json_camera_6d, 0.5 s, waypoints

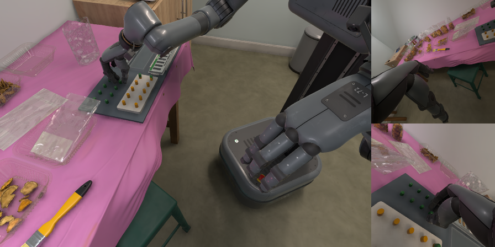R -218 -147 675, -1 62 79, -97 -21 14, 13, tips 16 32 124, 25 62 125, 6 62 125, -13 40 67. L 152 43 313, 0 62 78, 93 -29 24, 96, tips 17 13 122, 29 -106 123, 6 -107 125, -18 -107 121. Camera 1206, 1 -62 -78
{"right": {"position": [-0.218, -0.147, 0.675], "rotation": [-0.250, 0.759, -0.602, -0.968, -0.205, 0.143], "gripper": 0.013, "thumb": [0.016, 0.032, 0.124], "index": [0.025, 0.062, 0.125], "middle": [0.006, 0.062, 0.125], "ring": [-0.013, 0.040, 0.067]}, "left": {"position": [0.152, 0.043, 0.313], "rotation": [-0.372, -0.727, 0.578, 0.928, -0.288, 0.235], "gripper": 0.096, "thumb": [0.017, 0.013, 0.122], "index": [0.029, -0.106, 0.123], "middle": [0.006, -0.107, 0.125], "ring": [-0.018, -0.107, 0.121]}}

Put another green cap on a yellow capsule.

{"right": {"position": [-0.218, -0.145, 0.678], "rotation": [-0.251, 0.757, -0.603, -0.968, -0.208, 0.141], "gripper": 0.005, "thumb": [0.016, 0.037, 0.124], "index": [0.024, 0.056, 0.125], "middle": [0.006, 0.057, 0.125], "ring": [-0.013, 0.040, 0.066]}, "left": {"position": [0.152, 0.043, 0.313], "rotation": [-0.369, -0.728, 0.578, 0.929, -0.286, 0.234], "gripper": 0.096, "thumb": [0.017, 0.013, 0.122], "index": [0.029, -0.106, 0.123], "middle": [0.006, -0.107, 0.125], "ring": [-0.018, -0.107, 0.121]}}
